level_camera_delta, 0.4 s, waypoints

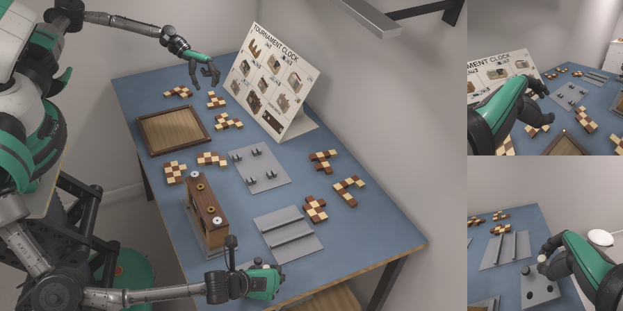R 86 1017 607, 10 75 66, 99 0 -15, 16, tips 15 29 124, 24 61 126, 6 60 125, -10 41 58, -21 40 52. L -99 889 1264, 19 78 -60, -97 26 2, 41, tips 14 -19 125, 24 -75 126, 6 -74 125, -10 -40 66, -21 -39 59. Base. Camera 1096, 0 70 71, 100 0 0

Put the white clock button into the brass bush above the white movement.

R489415520500500500485t501510498i499493498m500497499r500500500l500500500 L500500500501501500501t500500500i500500500m500500500r500500500l500500500 B500500500
